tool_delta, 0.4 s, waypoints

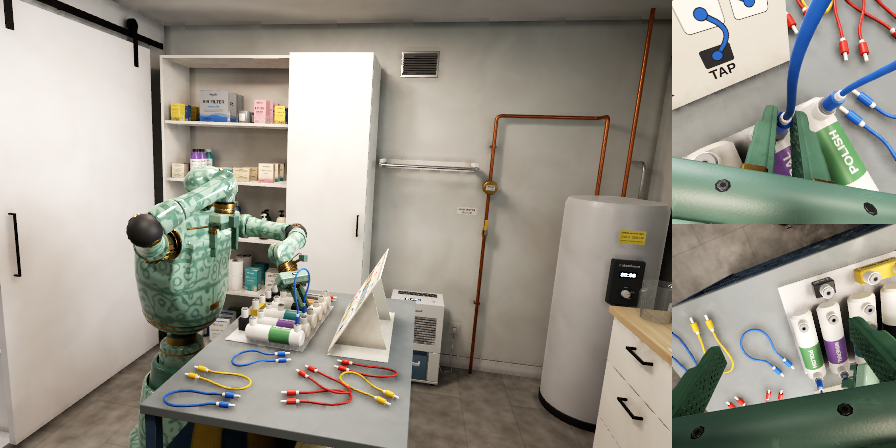R -346 336 1351, 0 100 0, 30 0 95, 110. L -88 521 1375, 45 70 -56, -77 -2 -63, 14. Base. Camera 642, 1 17 98, 100 -4 0

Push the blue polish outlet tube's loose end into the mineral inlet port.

R500500500 L495500506500500500487 B500500500
